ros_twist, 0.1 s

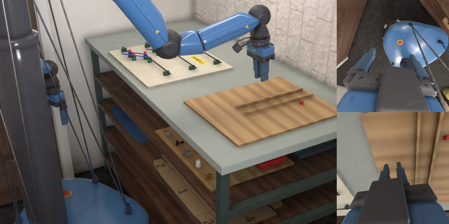R 496 -546 847, 11 -4 -99, -40 -92 0, 22. L 150 216 597, 0 0 -100, 0 -100 0, 94. Base. Camera -894 -1244 1508, 69 56 -46, 62 -79 -4

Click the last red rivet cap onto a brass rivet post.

right_twist: {linear: {x: -0.032, y: -0.278, z: 0.002}, angular: {x: -0.06, y: -0.03, z: -0.07}}
right_gripper: {position: 0.022}
left_twist: {linear: {x: 0.000, y: 0.000, z: 0.000}, angular: {x: 0.00, y: 0.00, z: 0.00}}
left_gripper: {position: 0.094}
cmd_vel: {linear: {x: 0.000, y: 0.000}, angular: {z: 0.00}}
